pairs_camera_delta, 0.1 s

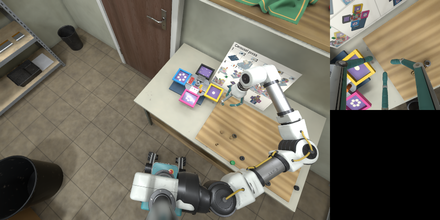R 399 -48 924, 1 36 93, -13 93 -35, 56, tips 0 -49 200, 23 13 199, -23 14 200. Base. Camera 959, -1 -36 -93

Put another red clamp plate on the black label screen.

position x=+68 y=+54 z=-14 rotation rx=-0.6 ry=-4.8 rz=-12.1 grip=-1 thumb thumb_x=+0 thumb_y=+0 thumb_z=+0 index index_x=+0 index_y=+0 index_z=+0 middle middle_x=+0 middle_y=+0 middle_z=+0 | base forward=+0 left=+0 turn_left=+0.0
